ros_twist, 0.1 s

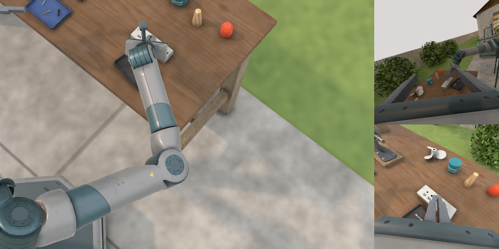R 780 -8 68, 55 38 -75, 55 -83 -2, 5. L 565 302 305, 65 -75 -7, -75 -64 -17, 128. Camera 173 -609 1567, 28 19 -94, 64 -77 3

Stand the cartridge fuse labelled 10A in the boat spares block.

right_twist: {linear: {x: 0.000, y: 0.001, z: 0.000}, angular: {x: -0.06, y: -0.05, z: 0.05}}
right_gripper: {position: 0.005}
left_twist: {linear: {x: 0.000, y: 0.000, z: 0.000}, angular: {x: 0.00, y: 0.00, z: 0.00}}
left_gripper: {position: 0.128}
